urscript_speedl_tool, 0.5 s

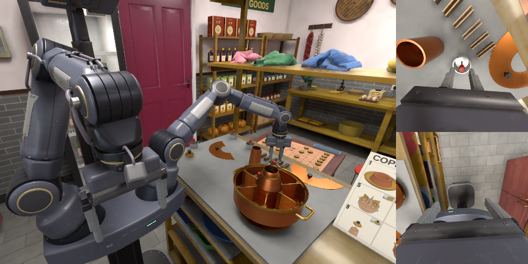R -124 286 269, 0 100 0, -79 0 -61, 110. L 388 509 848, 0 100 0, 98 0 -18, 34. Base. Camera 1458, 0 40 92, 100 1 0

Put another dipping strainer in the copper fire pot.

speedl(in_tool([0.000, 0.000, 0.000, 0.00, 0.00, 0.00]), a=5) # right
rq_move(0) # right
speedl(in_tool([-0.002, 0.000, 0.047, 0.00, 0.00, 0.00]), a=5) # left
rq_move(177) # left
set_base([0.000, 0.000, 0.000])
